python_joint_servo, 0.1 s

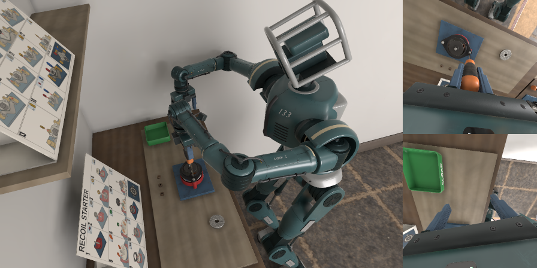R joints 53 74 -44 108 -97 102 -80, 403 -398 161, 1 -1 -100, -94 -33 0, 92. L joints 98 8 -85 80 99 -97 -98, 456 -31 239, -3 -1 -100, -14 99 -1, 29. Torso joints 403. Base. Camera 523 754 1030, -12 -74 -67, -97 24 -10
right.servo_j([0.917, 1.299, -0.772, 1.889, -1.686, 1.773, -1.396])
right.gripper.move(0.092)
left.servo_j([1.715, 0.135, -1.477, 1.399, 1.722, -1.701, -1.714])
left.gripper.move(0.029)
torso.move(0.403)
base.move(0.000, 0.000, 0.000)

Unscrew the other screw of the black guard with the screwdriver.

left.servo_j([1.694, 0.127, -1.459, 1.392, 1.699, -1.722, -2.036])
left.gripper.move(0.001)
